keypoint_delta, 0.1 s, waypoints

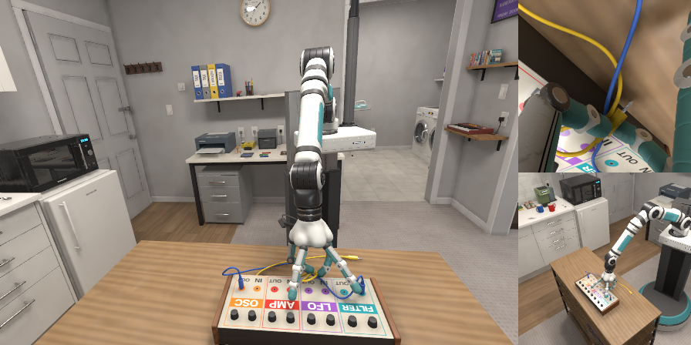R 105 455 497, 2 98 -22, 97 -7 -25, 77, tips 0 -4 126, 104 -34 137, 6 16 140, -70 96 128, -112 -36 129. Base. Camera 505, -2 33 95, 100 7 0

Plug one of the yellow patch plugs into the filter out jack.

R501519499517498496480502506t500506495i503499497m497486492r501498501l500500501 B500500500
